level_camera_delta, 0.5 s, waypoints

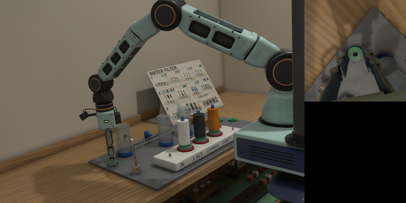R -197 458 1145, 0 100 0, -14 0 99, 37. Base. Camera 1353, -2 22 97, 99 11 0

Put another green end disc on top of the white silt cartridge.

R500472500500500500494 B500500500
